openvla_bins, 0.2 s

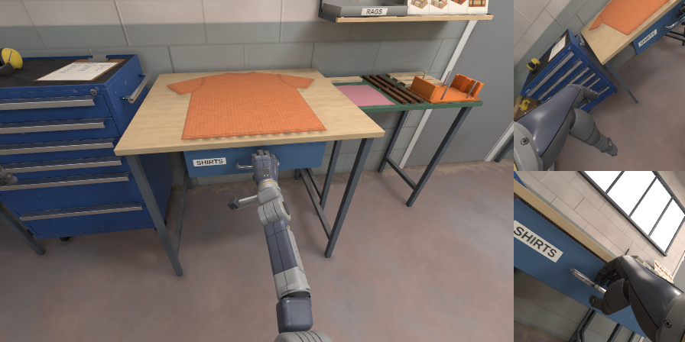R -1 -15 797, -11 -6 99, -7 -99 -7, 29, tips 15 24 124, 21 68 125, 4 68 125, -12 69 121, -27 70 109. L -447 50 381, 0 78 63, 12 62 -77, 96, tips 15 12 123, 21 -106 124, 4 -106 125, -13 -107 122, -28 -104 102. Base. Head -7 39. Camera 537, 0 -78 -63

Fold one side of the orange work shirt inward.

130 129 117 128 128 128 99 128 127 128 128 132 128 128 132 128 128 132 128 128 131 128 128 128 128 128 128 128 255 128 128 128 128 128 128 128 128 128 128 128 128 128 128 128 128 128 128 128 128
